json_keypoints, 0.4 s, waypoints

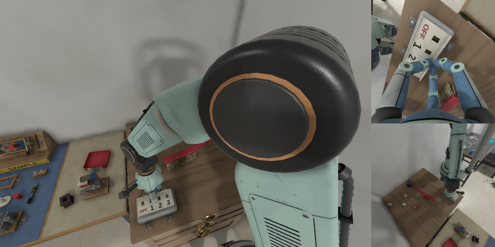R 298 229 63, -11 1 -99, 99 -1 -11, 0, tips 0 -10 146, 6 4 145, -6 4 146. Base. Camera 50 184 638, 68 -23 -70, -31 -95 0
{"arm": {"points": [310.4, 227.1, 181.9, 287.4, 228.7, 63.7, 307.6, 228.5, 61.5], "thumb": [0.0, -10.1, 146.0], "index": [5.9, 4.3, 145.4], "middle": [-5.8, 4.1, 146.0]}, "base": [0.0, 0.0, 0.000]}

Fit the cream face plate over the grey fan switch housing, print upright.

{"arm": {"points": [310.3, 227.3, 168.2, 287.6, 228.9, 49.9, 307.5, 228.7, 47.8], "thumb": [0.0, 2.1, 139.6], "index": [-8.1, -4.3, 136.1], "middle": [8.2, -5.0, 136.0]}, "base": [-0.1, 0.0, 0.000]}
